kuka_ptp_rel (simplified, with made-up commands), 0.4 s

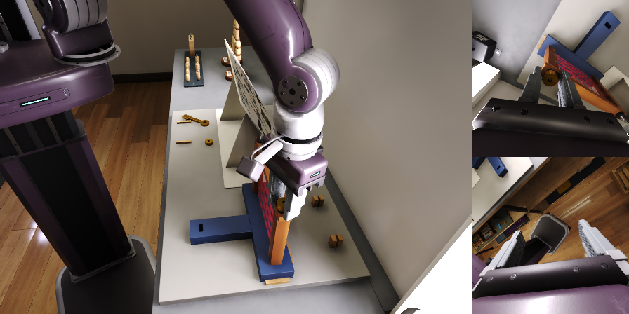R joints 12 -5 34 129 57 31 75, 320 -145 319, 16 41 -90, 67 -72 -21, 94. L joints 23 50 13 74 0 43 66, 509 382 224, 0 0 -100, -100 1 0, 32. Torso joints 875. Base. Camera 749 143 602, -66 39 -64, 51 86 1

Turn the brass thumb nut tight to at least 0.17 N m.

L: PTP_REL {A1 -0.09, A2 0.29, A3 0.16, A4 -0.85, A5 -0.08, A6 0.83, A7 51.56}
